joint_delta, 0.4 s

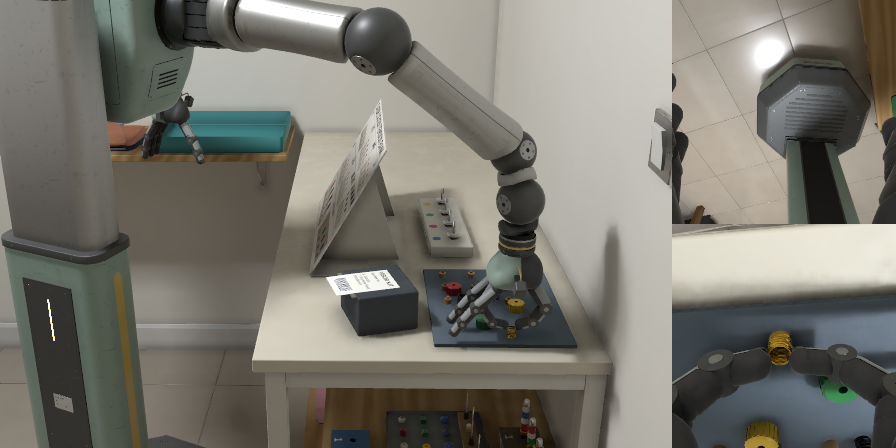R joints 83 107 -132 67 -44 20 -58, 89 -784 23, 0 1 -100, -41 91 0, 10, tips 0 -17 129, 23 98 133, 0 11 130, -23 97 133. L joints 95 36 -116 112 -67 -5 -105, 454 170 112, 0 0 -100, 0 -100 0, 126, tips 0 76 145, 23 -74 147, 0 -74 147, -23 -74 147. Torso joints 806. Base. Camera -1171 -1075 721, 83 41 -37, 44 -90 -1

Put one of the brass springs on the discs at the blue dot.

R486526565516448482472490t500503499i500494504m500497499r500494504 B500500500
